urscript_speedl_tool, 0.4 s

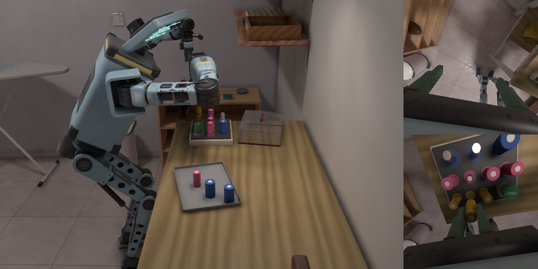R -35 669 1802, 0 100 0, -1 0 -100, 22. L -96 584 2244, 1 100 0, 22 0 -98, 110. Base. Camera 828, -1 42 91, 100 3 0

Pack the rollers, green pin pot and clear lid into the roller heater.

speedl(in_tool([0.002, -0.004, 0.048, 0.00, 0.00, 0.00]), a=5) # right
rq_move(255) # right
speedl(in_tool([0.000, 0.000, 0.000, 0.00, 0.00, 0.00]), a=5) # left
rq_move(0) # left
set_base([0.000, 0.000, 0.000])
